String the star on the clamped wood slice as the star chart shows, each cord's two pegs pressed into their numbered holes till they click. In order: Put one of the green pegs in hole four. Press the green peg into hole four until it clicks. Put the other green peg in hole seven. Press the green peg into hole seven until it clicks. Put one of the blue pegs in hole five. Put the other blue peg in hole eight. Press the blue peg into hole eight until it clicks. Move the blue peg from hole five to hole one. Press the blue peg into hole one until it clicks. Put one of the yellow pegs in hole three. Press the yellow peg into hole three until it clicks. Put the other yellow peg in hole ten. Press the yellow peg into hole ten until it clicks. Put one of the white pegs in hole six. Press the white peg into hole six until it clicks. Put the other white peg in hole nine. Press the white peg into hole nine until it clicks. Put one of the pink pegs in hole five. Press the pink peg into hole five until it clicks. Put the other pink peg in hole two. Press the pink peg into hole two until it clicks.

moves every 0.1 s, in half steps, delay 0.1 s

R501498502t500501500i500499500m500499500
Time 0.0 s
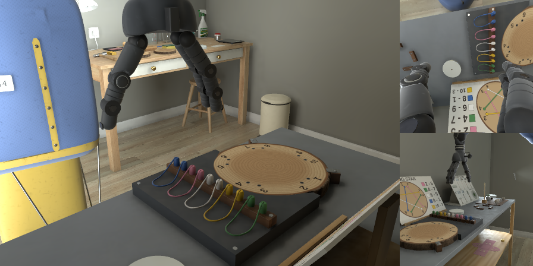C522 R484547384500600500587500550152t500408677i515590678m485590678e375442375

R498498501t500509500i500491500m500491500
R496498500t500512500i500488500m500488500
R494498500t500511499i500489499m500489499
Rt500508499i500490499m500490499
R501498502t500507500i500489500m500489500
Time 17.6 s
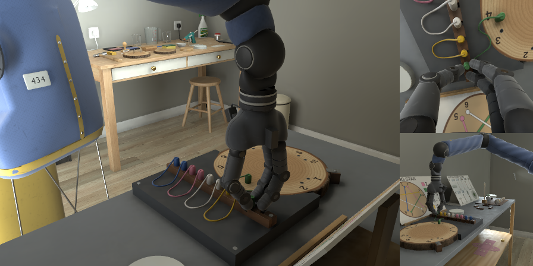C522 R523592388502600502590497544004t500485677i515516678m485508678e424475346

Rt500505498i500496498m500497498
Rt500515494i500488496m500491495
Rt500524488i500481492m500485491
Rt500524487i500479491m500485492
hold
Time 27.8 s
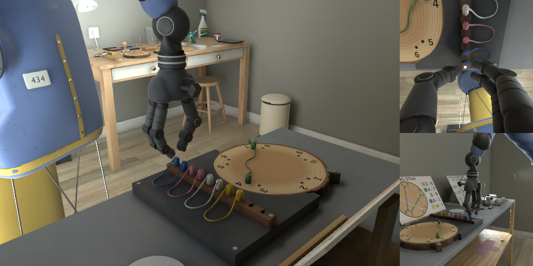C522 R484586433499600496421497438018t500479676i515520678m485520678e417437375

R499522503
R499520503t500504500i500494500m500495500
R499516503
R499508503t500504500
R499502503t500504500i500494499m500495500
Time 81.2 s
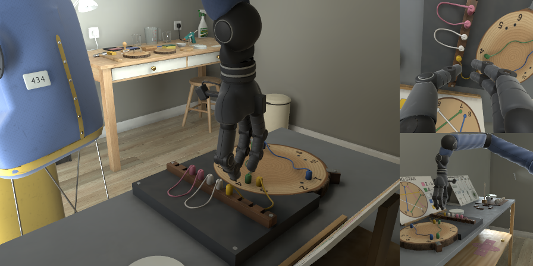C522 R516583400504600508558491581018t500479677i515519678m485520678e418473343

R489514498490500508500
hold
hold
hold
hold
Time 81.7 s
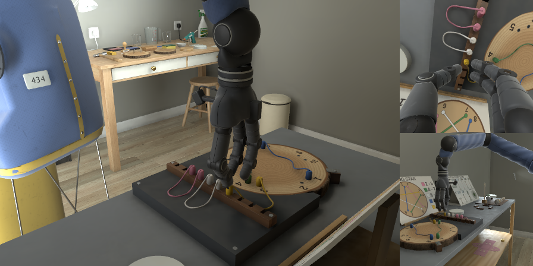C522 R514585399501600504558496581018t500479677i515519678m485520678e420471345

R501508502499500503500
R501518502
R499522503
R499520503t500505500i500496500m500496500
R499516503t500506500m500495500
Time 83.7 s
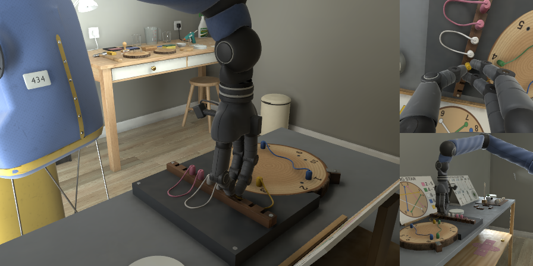C522 R514592399500600504558497581000t500490675i515517678m485499675e423475344

R499480503
R501462502e492480507
R502442506
R509414512
R517392517502500499500e493452528
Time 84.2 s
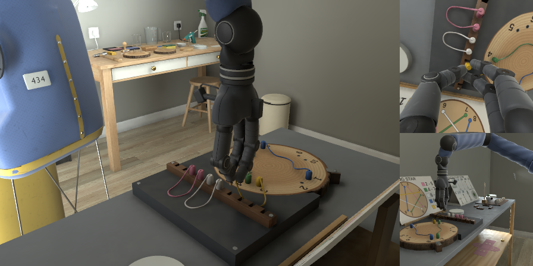C522 R515579400500600504558497581000t500490675i515517678m485499675e421468347

R529382527e500446540
R539388537502500499500e513446553
R563420555502500499500e537442578
R585458573504500499500e564462587
R595492584e585498579
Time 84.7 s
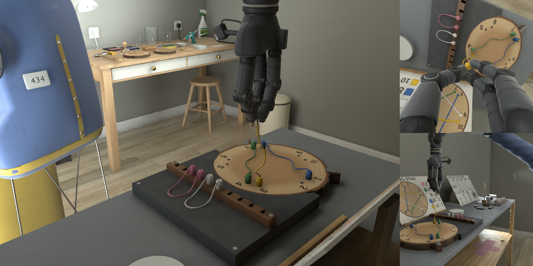C522 R527556409501600506558494581000t500490675i515517678m485499675e424455360

R593518585504500499500e592524568
R586542581504500499500e587540557
R580558577503500497500e583552550
R574574573503500497500e580564543
R567584565503500497500e573568537
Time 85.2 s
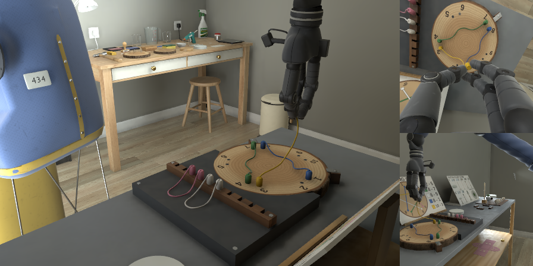C522 R552565431501600509558492581000t500490675i515517678m485499675e447460380

R560588557505500496500
R553584551
R533570532503502497500
R514552516
R501528504
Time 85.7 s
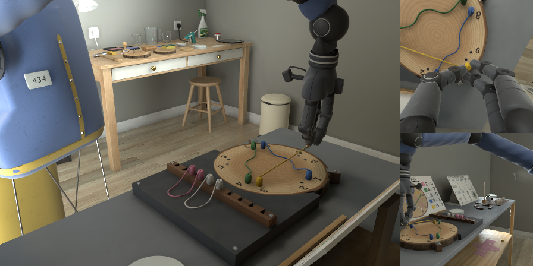C522 R566588444502599513559489580000t500490675i515517678m485499675e465478389

hold
hold
R497508503504498499500
R495520504506498500500
R497522503
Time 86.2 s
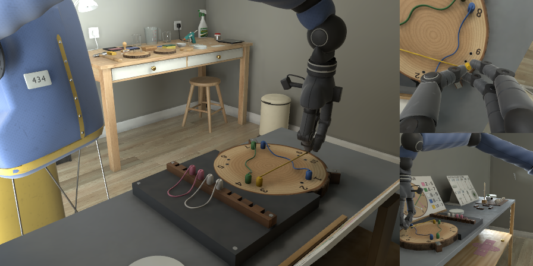C522 R565591444502599515558486581000t500490675i515517678m485499675e465481386

R499516503
R499510503
R499506503
R499502503
hold
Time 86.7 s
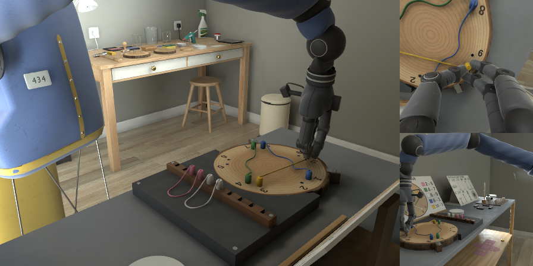C522 R565594444502599515558486580000t500490675i515517678m485499675e465483385

hold
R500502504
R499506503501502502500
R499508503
hold
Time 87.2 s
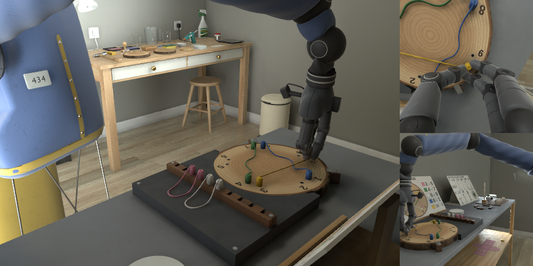C522 R565595444502599516559486580000t500491675i515517678m485499675e466484385

R499506503
hold
hold
R500500504
Rt500513493i500485494m500496497
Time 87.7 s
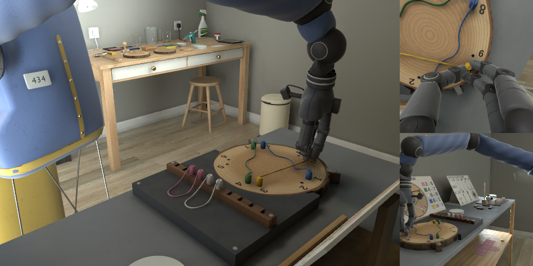C522 R565596444502599516559486580000t500491675i515517678m485499675e466484385

R500500504t500499499i500495498m500510501
R500498504t500490502i500502500m500519503
Rt500488502i500503500m500517503
R499496503499500498500t500489502i500504500m500513502
R496486501501500491500t500494501i500502500
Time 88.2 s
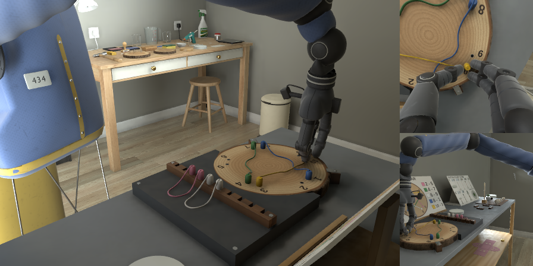C522 R566596444502599516558486580016t500479676i515519678m485517678e466484385

R495474498505500485500t500499500
R491472488506502483500t500501500
R490478480505502485500
R494488483504500492500
R498498488
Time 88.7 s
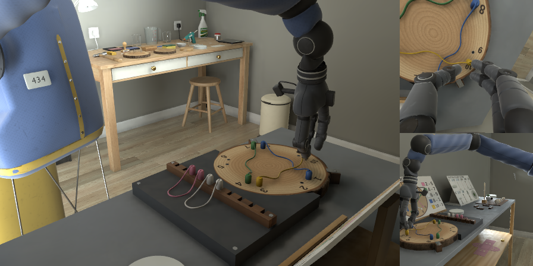C522 R564590441514597520557476579019t500478677i515520678m485519678e457484372

R500504494
R499506498
R499506503
R500504504
R499506503
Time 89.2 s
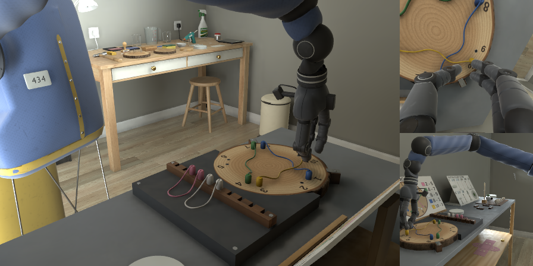C522 R564592440514597520557476579018t500478677i515520678m485519678e457485371

R499508503
R499510503
R499512503
R499514503
R499514503i500501502
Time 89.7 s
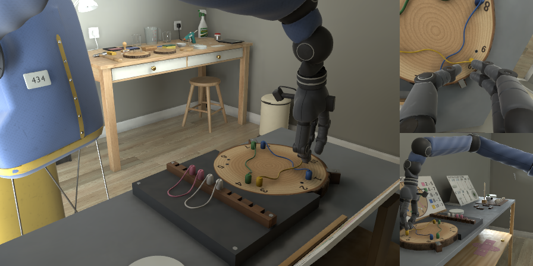C522 R564593440514597520557475579018t500478677i515520677m485519678e457486371

hold
hold
R497484503i500501502
R491460499e492474507
R466446483496500501500
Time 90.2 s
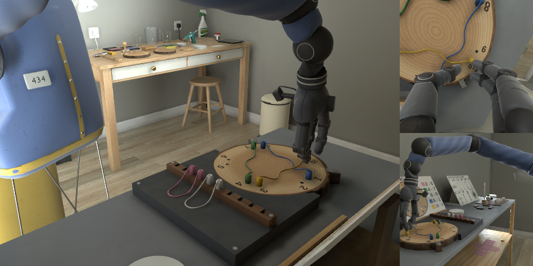C522 R564590439514597520557475579019t500478677i515521679m485519678e456484371

R435446462494500502500i500499499
R411462445493500505500
R402480436492500507500e439470452
R402492436491500510500e442472458
R400496439491500510500e442480458
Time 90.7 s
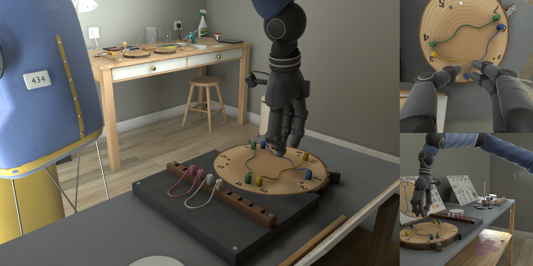C522 R543582426511598515558481580018t500478677i515520678m485519678e443475361

R398500438491498510500e439486457
R400498437491498510500e438486459
R402500438491500510500e444488463
R414504447491500510500e453492471
R439512463493500509500e472498483
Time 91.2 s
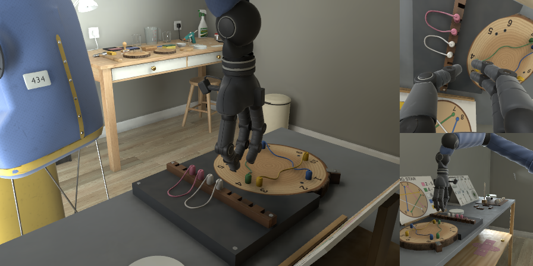C522 R514582407504600506558493581018t500478677i515520678m485519678e421470346

R467516480494500507500
R485510493
hold
R498498501499500503500
R499496503
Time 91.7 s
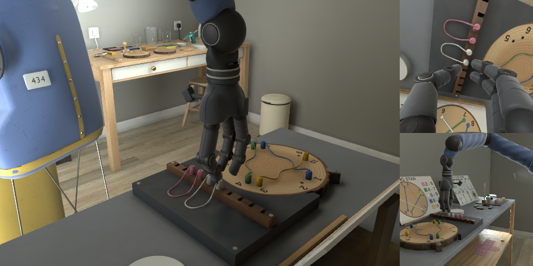C522 R509585404501600504558496581018t500478677i515520678m485519678e419470345

hold
hold
hold
R501508502
R501518502
R501522502
